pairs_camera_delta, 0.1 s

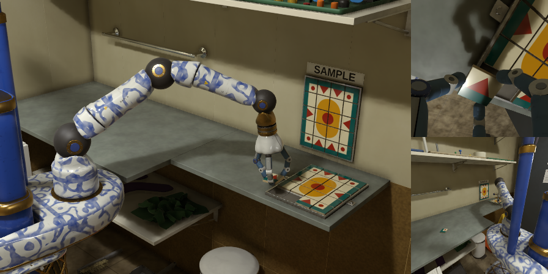R 215 124 1704, 15 92 36, 73 15 -67, 51, tips 0 -30 146, 30 17 146, -31 17 146. Base. Camera 838, 1 -92 -39

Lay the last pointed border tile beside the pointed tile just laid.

position x=+0 y=+0 z=+0 rotation rx=+0.1 ry=+0.0 rz=+0.0 grip=-15 thumb thumb_x=+0 thumb_y=+3 thumb_z=-1 index index_x=-12 index_y=-3 index_z=-3 middle middle_x=+11 middle_y=-2 middle_z=-3 | base forward=+4 left=-41 turn_left=+0.0
